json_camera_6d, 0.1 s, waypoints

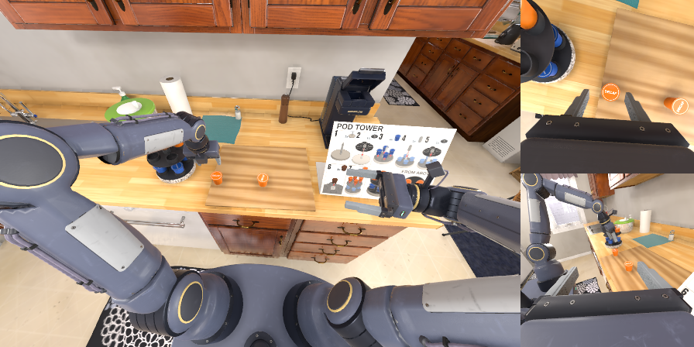R 244 38 467, -93 -14 35, 35 -68 65, 110. L -201 -45 683, -2 37 93, 100 -5 4, 66. Base. Camera 1548, 0 -63 -77
{"right": {"position": [0.244, 0.038, 0.467], "rotation": [-0.144, -0.723, -0.676, 0.351, -0.676, 0.648], "gripper": 0.110}, "left": {"position": [-0.201, -0.045, 0.683], "rotation": [-0.059, -0.928, 0.368, 0.998, -0.046, 0.045], "gripper": 0.066}, "base": [0.000, 0.000, 0.000]}

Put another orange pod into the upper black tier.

{"right": {"position": [0.244, 0.037, 0.467], "rotation": [-0.145, -0.722, -0.677, 0.351, -0.677, 0.647], "gripper": 0.110}, "left": {"position": [-0.192, -0.026, 0.700], "rotation": [-0.070, -0.927, 0.368, 0.997, -0.055, 0.050], "gripper": 0.066}, "base": [0.000, 0.000, 0.000]}
